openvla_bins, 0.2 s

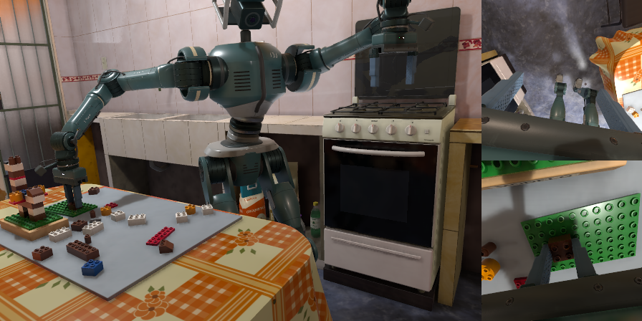R -550 141 1181, 6 97 23, -87 -7 49, 30. L 406 -212 950, 6 97 23, -93 14 -35, 110. Base. Camera 411, -6 -97 -23

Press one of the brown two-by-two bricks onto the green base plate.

127 120 126 127 128 128 93 128 128 128 128 128 128 255 128 128 128
